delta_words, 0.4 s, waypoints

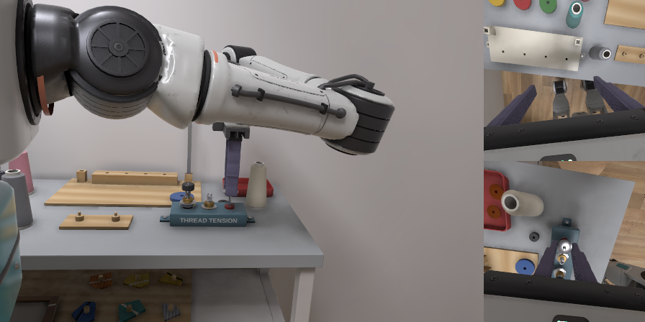R -9 239 730, 0 100 0, 12 0 -99, 32. L -520 109 557, 0 100 0, 93 0 38, 128. Base. Camera 316, 2 24 97, 100 -6 0

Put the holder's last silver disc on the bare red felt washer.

R down 5 ccw 1 close 7 L right 0 B500500500
